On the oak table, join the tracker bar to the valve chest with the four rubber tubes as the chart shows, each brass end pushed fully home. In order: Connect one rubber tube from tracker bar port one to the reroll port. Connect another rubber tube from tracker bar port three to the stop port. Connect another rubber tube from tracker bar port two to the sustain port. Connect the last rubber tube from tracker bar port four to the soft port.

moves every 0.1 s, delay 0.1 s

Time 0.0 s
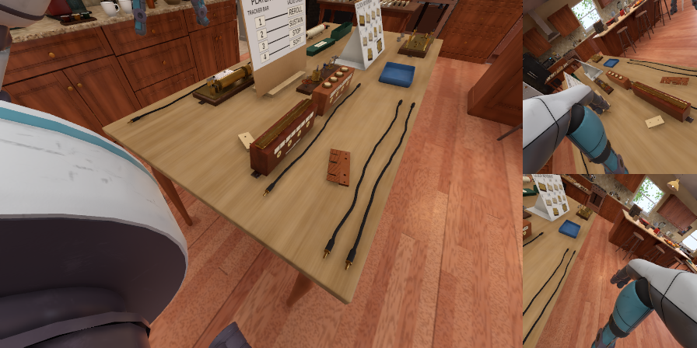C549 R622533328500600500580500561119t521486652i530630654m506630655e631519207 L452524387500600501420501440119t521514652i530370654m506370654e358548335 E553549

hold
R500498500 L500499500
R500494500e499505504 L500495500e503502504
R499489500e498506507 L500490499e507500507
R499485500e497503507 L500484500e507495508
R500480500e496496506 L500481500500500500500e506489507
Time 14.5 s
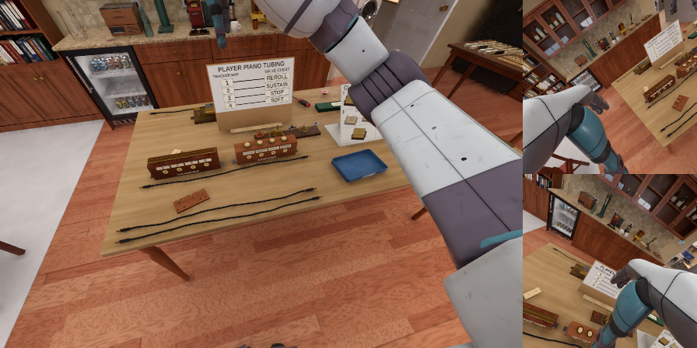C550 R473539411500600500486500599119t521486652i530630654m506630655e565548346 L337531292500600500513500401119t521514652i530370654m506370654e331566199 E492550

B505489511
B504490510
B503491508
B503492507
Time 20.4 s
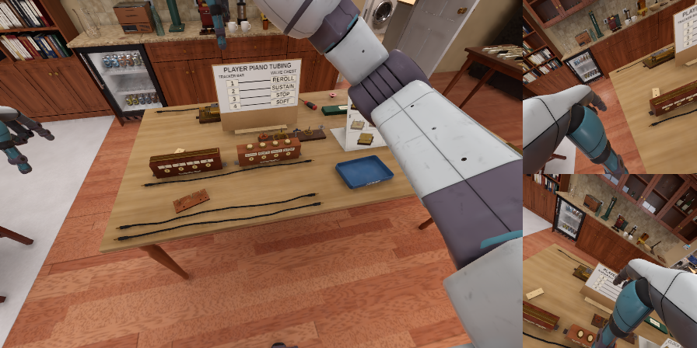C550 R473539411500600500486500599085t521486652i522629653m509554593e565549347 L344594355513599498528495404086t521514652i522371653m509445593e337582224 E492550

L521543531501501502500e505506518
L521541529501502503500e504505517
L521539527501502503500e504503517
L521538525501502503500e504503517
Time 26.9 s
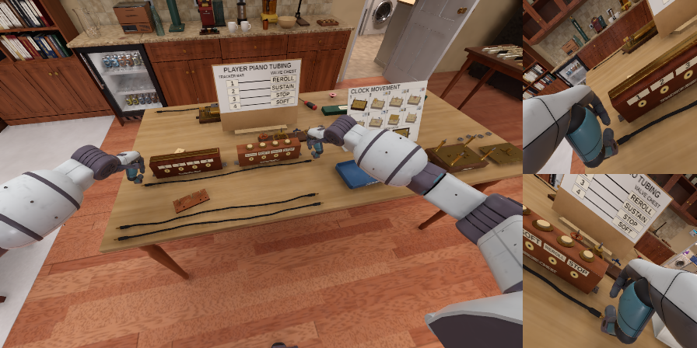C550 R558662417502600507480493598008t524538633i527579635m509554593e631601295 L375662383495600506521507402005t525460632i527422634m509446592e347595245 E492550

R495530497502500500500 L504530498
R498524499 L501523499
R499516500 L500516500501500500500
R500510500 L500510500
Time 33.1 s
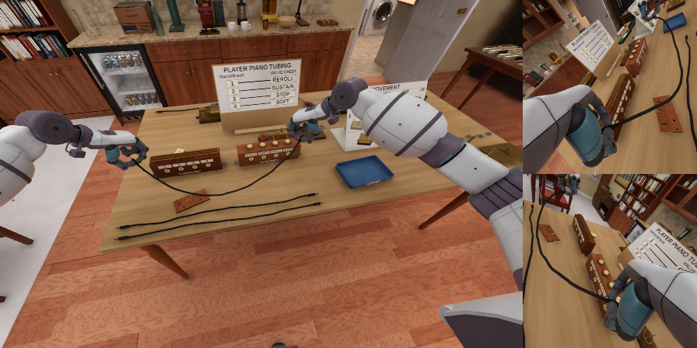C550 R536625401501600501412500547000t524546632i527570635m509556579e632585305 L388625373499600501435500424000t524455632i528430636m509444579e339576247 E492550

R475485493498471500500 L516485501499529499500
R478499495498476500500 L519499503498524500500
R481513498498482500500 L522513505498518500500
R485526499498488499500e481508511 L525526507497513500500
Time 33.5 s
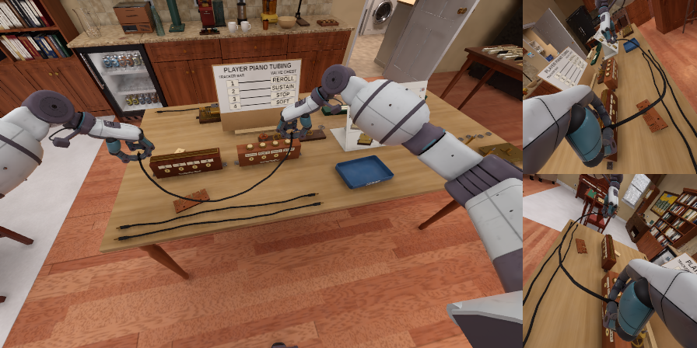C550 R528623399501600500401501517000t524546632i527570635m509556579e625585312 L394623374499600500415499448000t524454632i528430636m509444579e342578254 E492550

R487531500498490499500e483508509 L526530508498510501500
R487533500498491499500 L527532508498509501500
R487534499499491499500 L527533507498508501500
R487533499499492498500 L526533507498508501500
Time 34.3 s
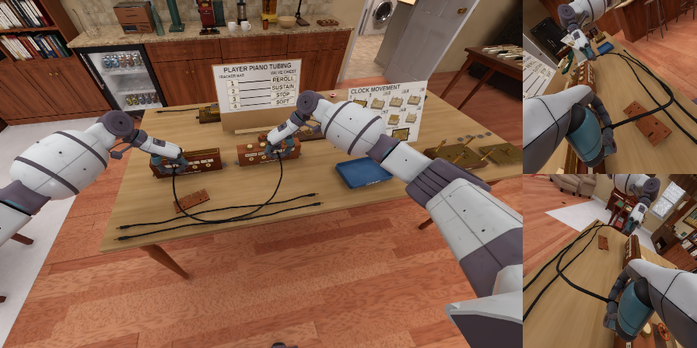C550 R518649398505600497401505491000t524546632i527570635m509556579e610594318 L415648379496600496404495472000t524454632i528430636m509444579e356591271 E492550

R496511500500497499500 L510511502500503500500
R499504500 L503503501
Lt504482490i503519487
hold
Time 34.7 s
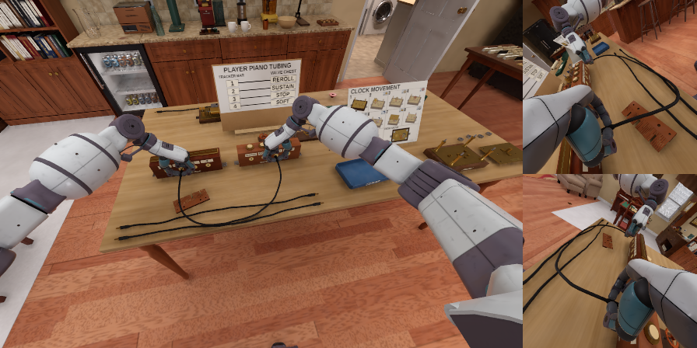C550 R516653398506600497401506487000t524546632i527570635m509556579e606596319 L419652380496600495403495476000t524454632i528430636m509444579e360594275 E492550

hold
R500500500 L500501500
hold
hold
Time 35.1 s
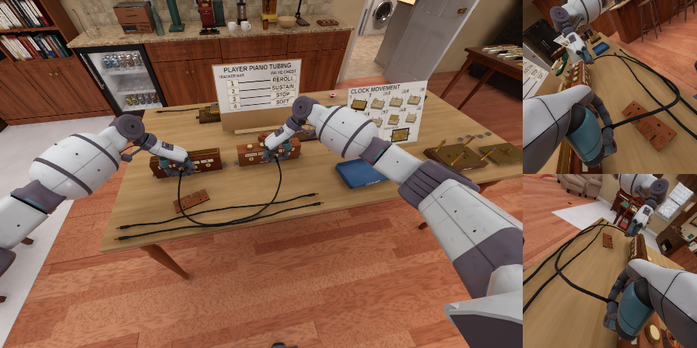C550 R516653398506600497401506487000t524546632i527570635m509556579e606596319 L418653380496600495403495476000t524455632i529431636m509444579e360594275 E492550

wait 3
R501502501 L496502500
R502505501 L489505499
R505512503499500500500 L476512498499499500500
R507518504498500500500 L465517498498498500500
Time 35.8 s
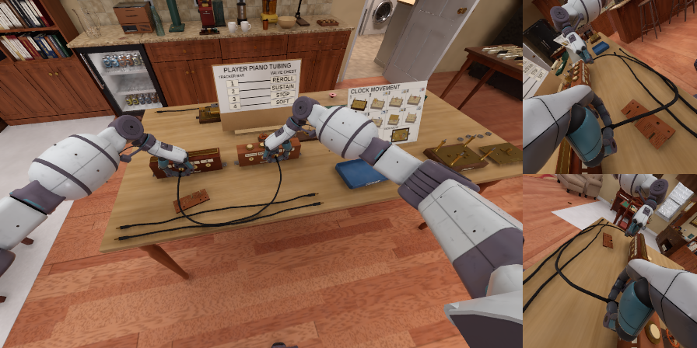C550 R517655399506600497401505487000t524546632i527570635m509556579e606597319 L415654380496600495403495476000t524455632i529431636m509444579e359594274 E492550

R508521506498501500500 L460521499
R507519507 L462520501499499500500
R505514508 L474515503499499500500e500498502
R502510508499500500500 L486509506
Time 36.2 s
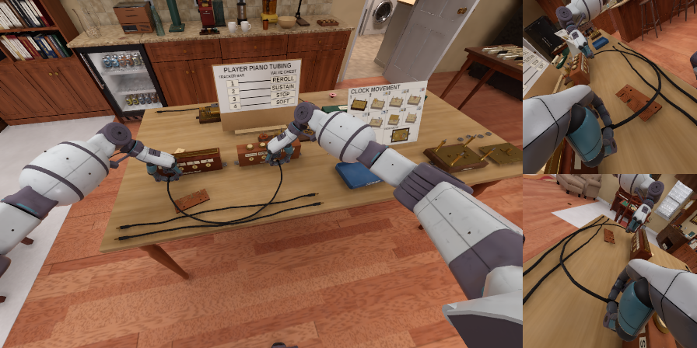C550 R520662401506600495401505488000t524546632i527570635m509556579e604599319 L402661380496600493404495474000t524455632i529431635m509444579e359595272 E492550

R500505507 L495504506
R500503504 L498503503
R500501502501500499500 L499501501500500501500
hold
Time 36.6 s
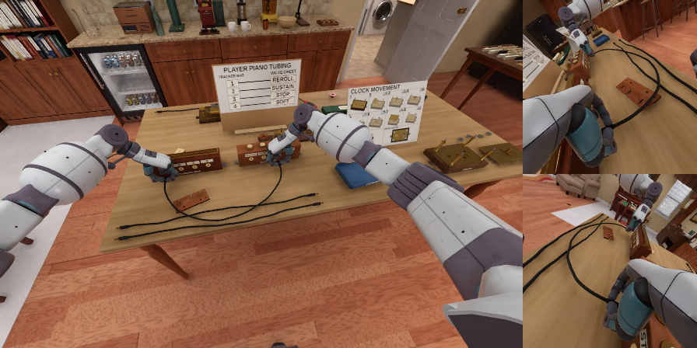C550 R520665403506600493401505488000t524546632i527570635m509556579e601599320 L398664381496600493404495473000t524455632i529431635m509444579e360594274 E492550

L501499500
Lt505482491i503519487
L500500501
R500500504500499500500 L500501504499501500500
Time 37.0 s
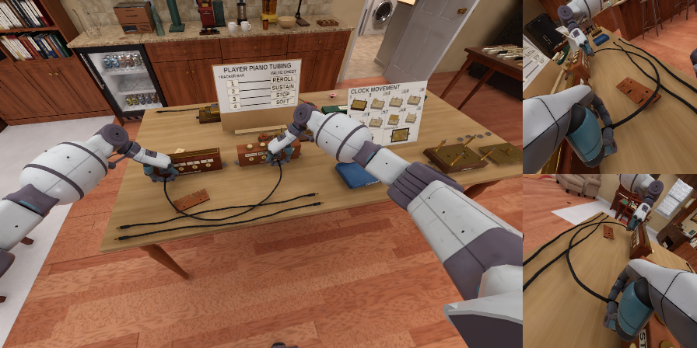C550 R520665404506600494401506488000t524546632i527570635m509556579e601599320 L398664382496600493404494473000t524455632i528431635m509444579e360594274 E492550

R499500507499498500500 L500501507499502499500
R499500508 L500501509
R498500507 L498501508
R499500506 L498500506
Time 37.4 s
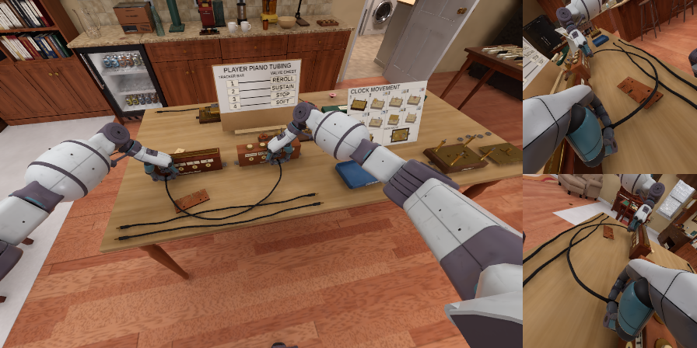C550 R520665406506600493401505486000t524546632i527570635m509556579e598598322 L398664384497600492403495475000t525455633i527431635m509444579e362594277 E492550

R499499504t504517491i504481488 L499499504
R500500504 L499499504
R499500504501500500500 L499500504
R499500504502500500500 L499500504502500501500
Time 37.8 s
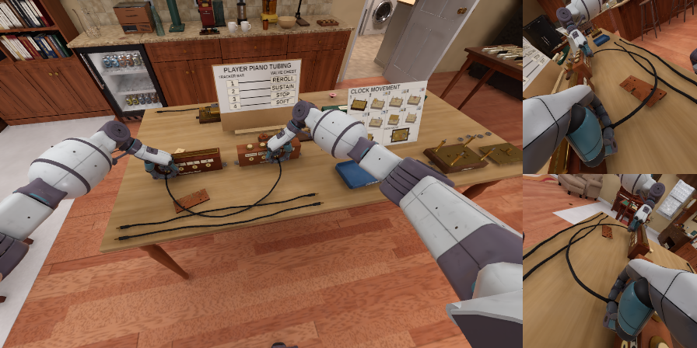C550 R519665408506600493401505486000t524545632i528570635m509556579e596598323 L397664386497600492403495475000t525455633i527431635m509444579e363594279 E492550

R499500503504500501500 L499500503504500501500
Re505498499 L499500502503500501500
hold
hold
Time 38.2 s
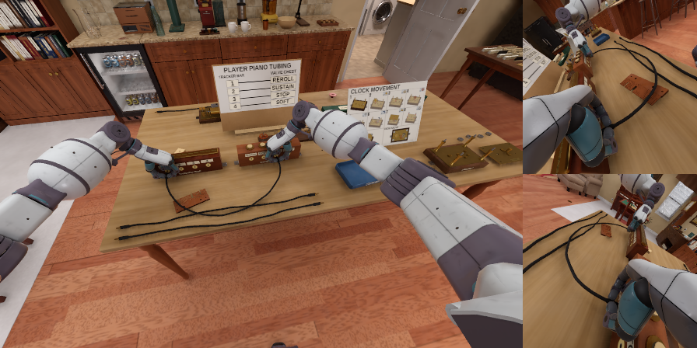C550 R519665409506600497401505486000t524545632i528570635m509556579e597597323 L397664388495600496403494475000t525455633i527431635m509445579e363594279 E492550

L499500502
hold
hold
R500500501501500500500
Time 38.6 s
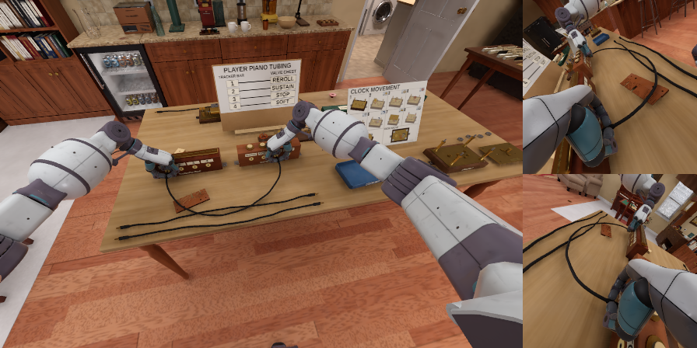C550 R519665409506600497401505486000t524545632i528570635m509556579e597597323 L397664387495600496403494476000t525455633i527431635m509445579e363594278 E492550

R499501502
R499501502501499500500
R500500502
R500500502500500500500
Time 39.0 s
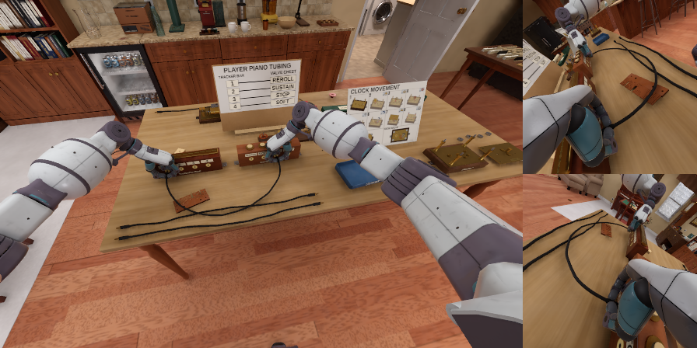C550 R519665410506600499401505486000t524545632i528570635m509556579e597597323 L397664388495600496403494476000t525455633i527431635m509445579e363594279 E492550

hold
R500500501501500500500t503516492i503483488 L499500501500500501500t502483492i504518489
R500500501506500498500t503512495i503486492 L499500501504500505500t502487494i503514491
R500500501512499496500t502509496i501489493 L500499501509500508500t501491496i502511493
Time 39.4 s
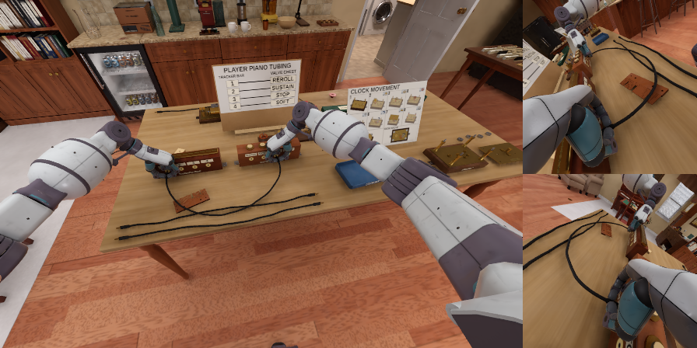C550 R519665410506600502401507486000t525545632i532569635m509556579e598598322 L397664387493600498403492476000t525455633i527431635m509445579e362594277 E492550

R499499500514499497500t501507497i498491494 L500499501512501508500t501493497i502510494
R498499499514498499500t500506497i495493495 L499498501514501506500t501494498i502508495
R500498501514499503500t502505498i500493496 L499499501515501502500t501494498
R501499501514499507500i501494496 L498498501515501499500t501495498i501507496
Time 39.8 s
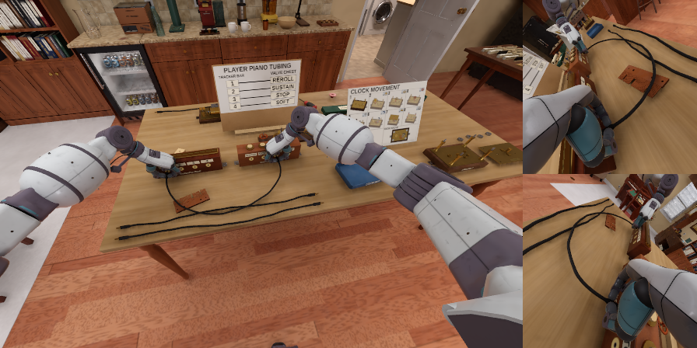C550 R519665411509598519402512486000t525544633i528570635m509556579e604598319 L397664388484598514404488475000t525456633i528430636m509444579e358594272 E492550

R502499502513499510500t501505499i501494497 L499499500515501496500
R502498502513499510500t501504499 L498498500516501496500t501496498i501506496
R502498501513499509500i501494497 L498499500516501497500e490504474
R502499501513500507500t500504498 L498498501515500498500
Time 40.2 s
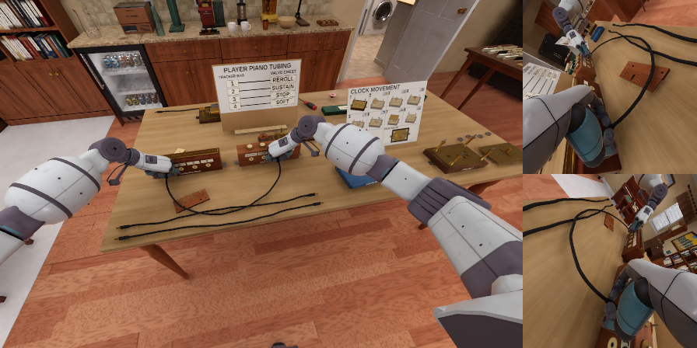C550 R518664411497593537401502486000t526544634i527571636m509556579e612603311 L397664389488593534403497475000t525456633i527430636m509444579e354597261 E492550

R502500501508500505500 L499498501510500499500t500496499
L498499501i501506497
R501500502501500501500i501494496
hold
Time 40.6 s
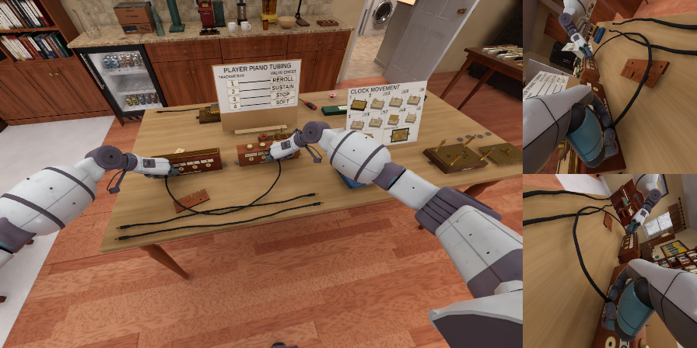C550 R518664412492588546401498486000t526544633i527571636m509556579e616605306 L397663389490589544403501476000t526457634i528430636m509444579e351598255 E492550

hold
R501500501498501496500 L500500502497500503500
R500500502496501491500t501508496i502490494m500499502 L500500503493500507500t500491496i501510494m500500502
R498499503498500485500t502515493i503484490 L501499504493499512500t502484492i503516490
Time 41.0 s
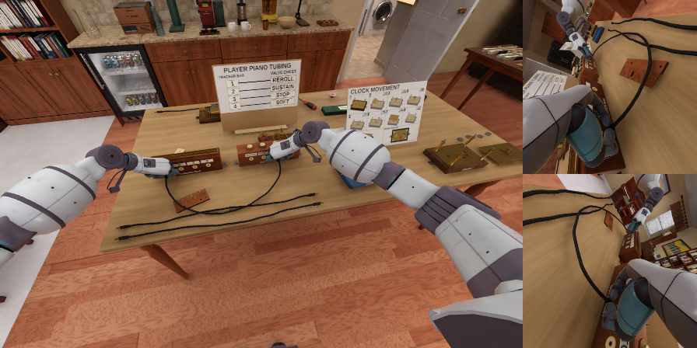C550 R518664412497590544401503486000t526544633i528571636m509556579e615604308 L397663389486590541403496476000t526457634i527430635m509444579e352597258 E492550

R498500503501500483500t502519490i504480487m500500501 L500500504495499516500t502480489i504520487m500500501
R499500503502500488500m500500499e494489513 L500499503497500512500m500500499
R500499503501501496500t502520490 L499499503499500504500
R501499504498501507500m500500499 L498499503501500493500
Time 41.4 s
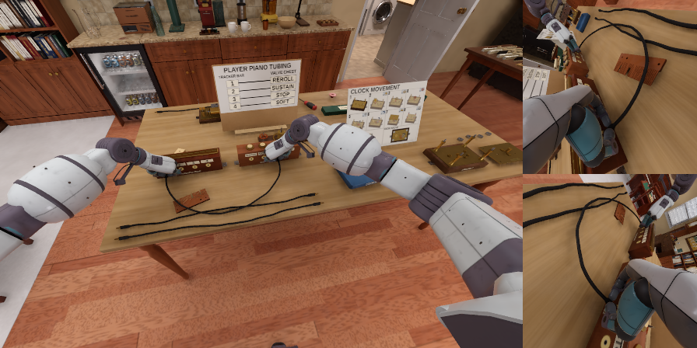C550 R518664412511589545403519486000t526544633i527571636m509555580e612601312 L397663390472589537405480476000t526456634i528430635m509444580e353594262 E492550

R502499505497500515500 L497499503503500485500t502480489
R503500506496500519500 L496500503504500480500
R503500506497500519500 L496500504504499481500
R502500506498500513500 L497500505503499487500
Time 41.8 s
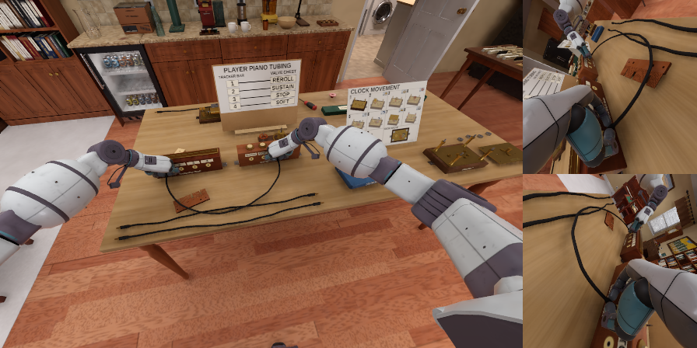C550 R518663413491591541401496486000t526544634i527571636m509555579e614604308 L397663391493591540403504475000t526457634i528430635m509445579e353598258 E492550

R501500506 L498500505501500496500
R499500507501501494500 L499500506499500507500
R498501507503501485500 L500501506497500515500
R498500507504501480500 L500500506496500519500
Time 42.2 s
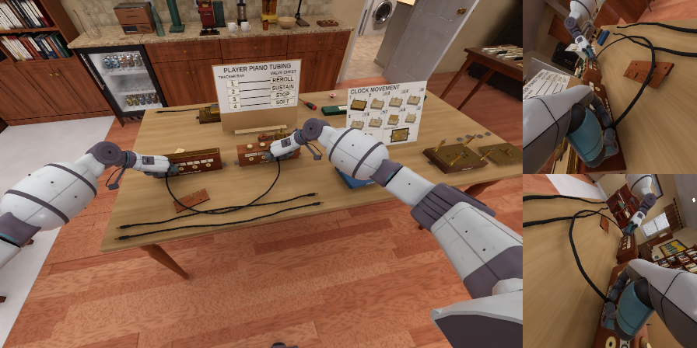C550 R518663413495591542401501486000t527544634i527570635m509555579e613603310 L397663391488591539403498476000t527457634i528430635m509445579e353597260 E492550

R499501507504500481500 L499501506496500519500
R500500506502500488500 L498500506498499513500
R501500505t500520488 L498500506499499504500e500495507
R502500505499501507500 L497500505501500493500
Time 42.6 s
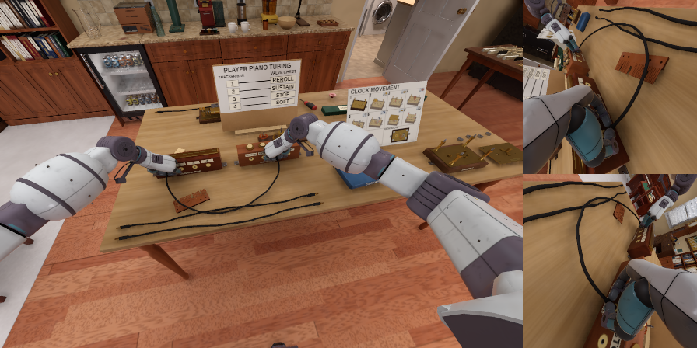C550 R518664414511589545403519486000t527544634i527571635m509555579e611600314 L397663392472589537405480476000t526457634i528430635m509445579e354595263 E492550

R503499506497501515500 L496499504503500485500
R503499506496501520500 L495499504504499480500
R503500506497500518500 L496500505504499482500
R501500506500500505500 L497500505501499495500
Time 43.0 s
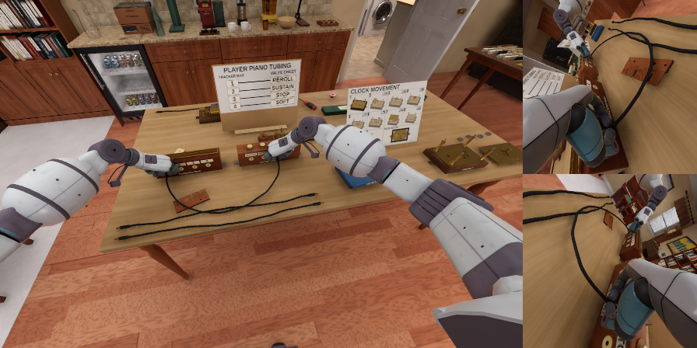C550 R518663414490591541401496485000t526544634i527571636m509555579e613604309 L397663392493591540403503476000t527457634i528430635m509445579e353597259 E492550

R500500507502501491500 L499500506498499508500
R499500507502501490500 L499500506498499510500t501479488
hold
hold
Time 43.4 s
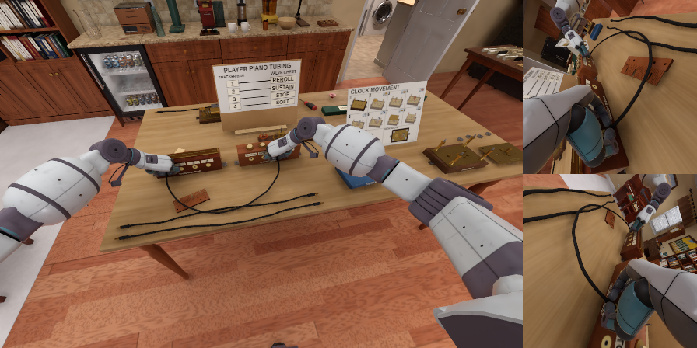C550 R518663414498590543401505486000t527544634i527570635m509555579e612603311 L397663392485591540403495476000t526457634i528430635m509445579e353596261 E492550

hold
R500500506502501492500 L499501506497499508500
R498500506503501485500e492486515 L500501507496499514500
R499500507502500488500 L500500508497499512500
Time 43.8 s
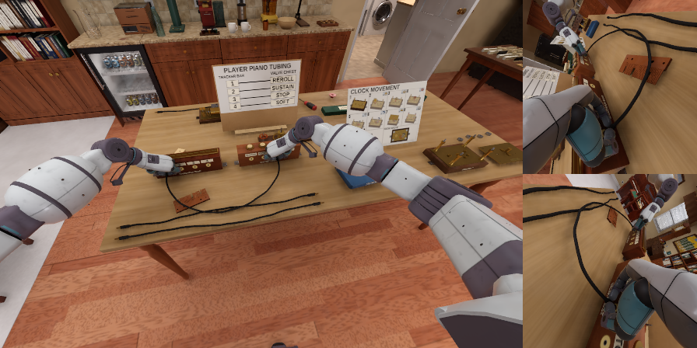C550 R517663414505590544402512486000t527544634i527570635m509555579e612602312 L396663392479590538404487476000t526457634i528430635m509445578e353595262 E492550

R500499507500500496500t500521487i504481489 L499500507499499504500
R501499507498500507500 L498500507500499493500
R502499507497501514500 L497499506501499486500
R502500504498501512500 L498499503502499489500
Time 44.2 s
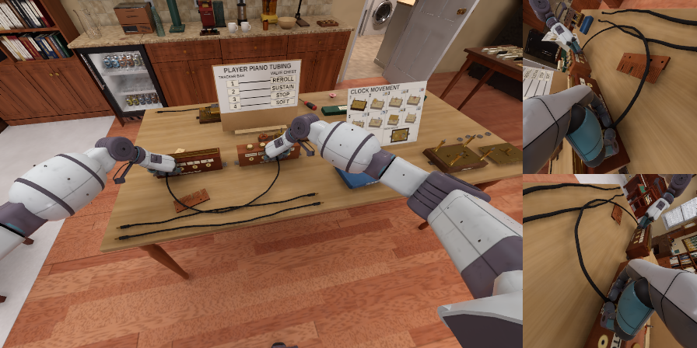C550 R517664414502590543402510485000t527544634i527570635m509555579e612601313 L397663392481590538403490477000t526457634i528430635m509445579e353595263 E492550

R501500500t500516491i503485492 L500500501t500484491i502515491
Rt500505497i501494497 L500500501t500494497i501505497
Rt501500500i500500499 L500500501499499499500t500501500i498499500
Rt500499500i500501500 L501500501
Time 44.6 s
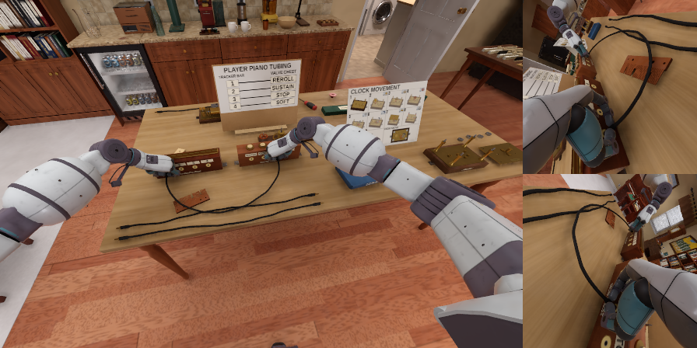C550 R518664414499590543401505486000t527543634i527570635m509555579e613602311 L397663392484591540403494476000t526457634i530431635m509445579e353596260 E492550

Rt501498500 L500500501499499499500t500501500i498498500
R500501500i500501500 Lt500501500i499498500
Rt501496500i500503500 Lt500504500i499496500
Rt499496500i499506500m500500503 Lt500506500i499494500m500500503
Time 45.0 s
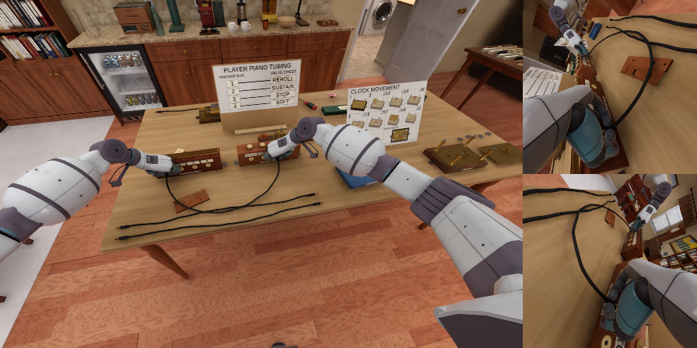C550 R518664414499590543401505486002t528542634i527572635m509555579e613602311 L397663392485591539403494476001t526458634i528428635m509445579e353596260 E492550

Rt497497499m500499508 Lt499504499i499495500m500504507
Rt497499499m500498509 Lt498500499i499497500m500501511
Rt498501499m500499508 Lm500500509
Rm500501507 Lm500499508
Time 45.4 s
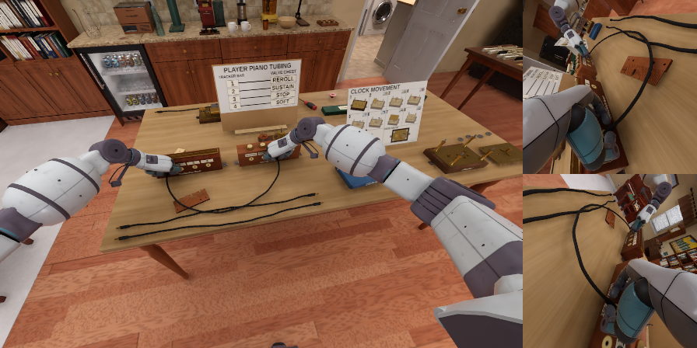C550 R518664413499591542401505486007t525538634i526577635m509554587e613602311 L397663391485591539403494476007t525462633i527423635m509447587e353596260 E492550

Rt499501500m500501505 Lm500498509
Rm500501505 Lm500497508
Lm500496506
Lm500497504
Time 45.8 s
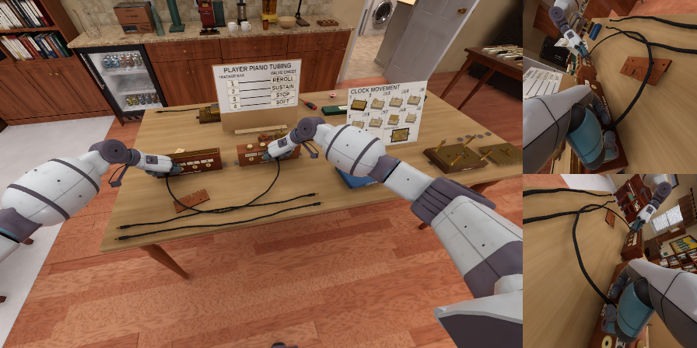C550 R518664413499590543401505486006t524539633i526577635m509554595e613602311 L397663391485591539403494476007t524461633i527423635m508445597e353596260 E492550

hold
R500500502
hold
Rm500500499
Lm500499500
hold
R500501502m500500499 L501500503m500499499
R500498501t500499500i500501500 L501497502i500499500m500499498
R501493499m500500498 L501492500m500499498
